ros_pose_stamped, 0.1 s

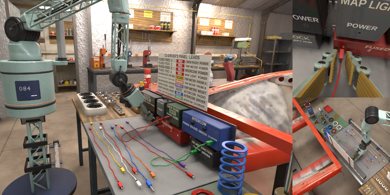R 473 658 67, 1 61 -79, 100 -1 0, 22. Camera 1513 123 483, -88 42 -23, 42 91 1
pose: {position: {x: 0.4728, y: 0.6579, z: 0.0668}, orientation: {x: -0.673, y: -0.665, z: -0.230, w: 0.228}}
gripper: {position: 0.0220}

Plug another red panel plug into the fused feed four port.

pose: {position: {x: 0.4726, y: 0.6337, z: 0.0798}, orientation: {x: -0.672, y: -0.666, z: -0.229, w: 0.229}}
gripper: {position: 0.0320}
